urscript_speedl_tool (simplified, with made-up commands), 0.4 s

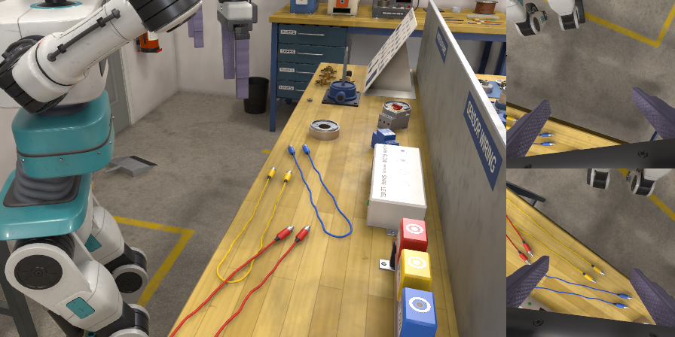R -37 283 908, 1 100 0, -23 0 97, 128. L -160 262 1255, 1 100 0, -23 0 97, 128. Base. Camera 548, 0 48 88, 100 0 0

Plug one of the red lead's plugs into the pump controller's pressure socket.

right: speedl(in_tool([0.002, -0.002, 0.000, 0.00, 0.00, 0.00]), a=5)
right: rq_move(0)
left: speedl(in_tool([-0.002, -0.001, 0.000, 0.00, 0.00, 0.00]), a=5)
left: rq_move(0)
set_base([0.241, -0.022, -0.465])
